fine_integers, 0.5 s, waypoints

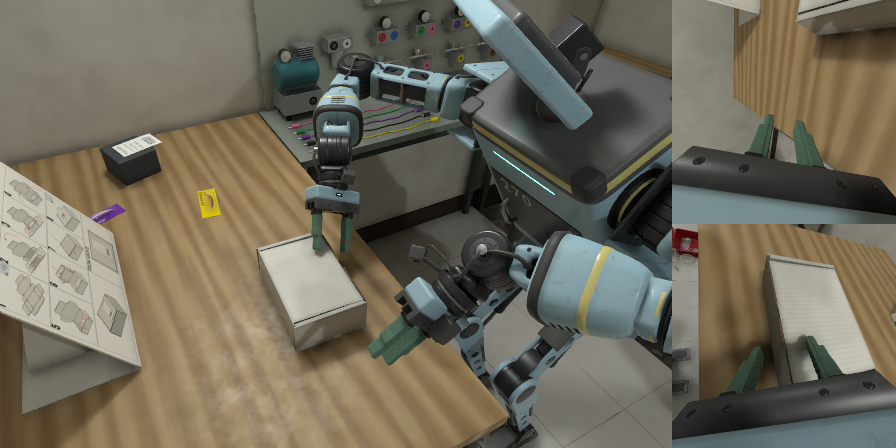R 534 -127 893, 35 64 -68, 90 -2 44, 59. L 593 198 966, 76 -6 -65, -65 6 -76, 28. Base. Camera 828 542 1550, -32 -70 -63, -91 42 -1
53423,-12664,89263,-17842,-20751,-11596,5948,59314,19850,96641,-16410,17937,-8169,2843,0,0,0

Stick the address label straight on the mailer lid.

51613,-14459,94436,-20868,-18289,-11034,0,59326,19816,96636,-16423,17930,-8168,2843,2,5,-1
